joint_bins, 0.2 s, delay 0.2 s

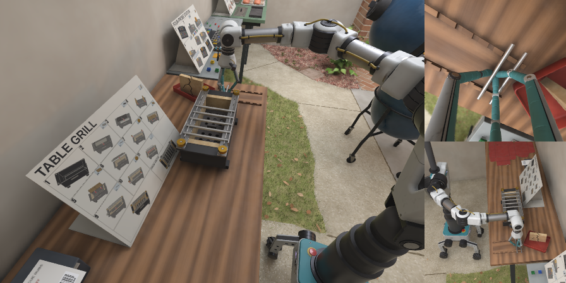R joints 102 48 -105 62 98 -84 5, 692 -487 876, -1 0 -100, 99 14 -1, 5, tips 0 -14 199, 5 4 199, -5 4 199. Torso joints 292. Base. Camera 447 443 1462, 22 -68 -70, -94 -34 3

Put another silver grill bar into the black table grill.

138 129 133 137 126 116 121 0 128 128 128 128 128 128 128 128 128 128 128 128 128
